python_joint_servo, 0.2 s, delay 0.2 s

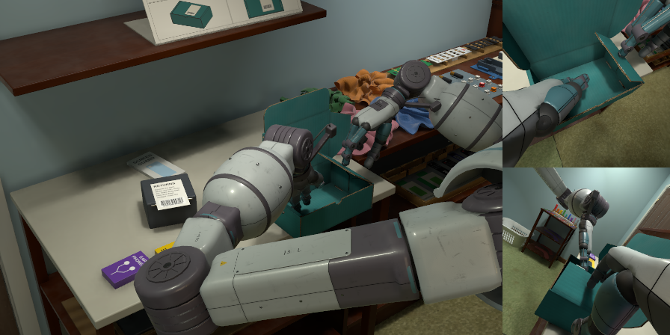R joints 66 34 -24 97 98 -83 -53, 692 -118 903, -2 39 -92, 1 92 39, 40, tips 22 17 153, 21 101 154, 8 54 93. L joints 93 51 -72 118 78 -72 68, 586 62 867, -51 -36 -78, -86 16 49, 35, tips 72 -128 92, 38 -177 120, 6 -189 126. Torso joints 401. Base. Camera -287 881 1732, 70 -48 -52, -57 -82 -2
right.servo_j([1.145, 0.600, -0.415, 1.700, 1.712, -1.448, -0.932])
right.gripper.move(0.040)
right.move_thumb(0.022, 0.017, 0.153)
right.move_index(0.021, 0.101, 0.154)
right.move_middle(0.008, 0.054, 0.093)
left.servo_j([1.616, 0.889, -1.253, 2.063, 1.360, -1.251, 1.184])
left.gripper.move(0.035)
left.move_thumb(0.072, -0.128, 0.092)
left.move_index(0.038, -0.177, 0.120)
left.move_middle(0.006, -0.189, 0.126)
torso.move(0.401)
base.move(0.000, 0.000, 0.000)

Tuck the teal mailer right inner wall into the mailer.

right.servo_j([1.101, 0.554, -0.405, 1.677, 1.729, -1.402, -0.981])
right.gripper.move(0.037)
right.move_thumb(0.021, 0.020, 0.153)
right.move_index(0.021, 0.098, 0.155)
right.move_middle(0.008, 0.054, 0.092)
left.servo_j([1.613, 0.866, -1.261, 2.002, 1.452, -1.289, 1.155])
left.gripper.move(0.020)
left.move_middle(-0.003, -0.179, 0.136)
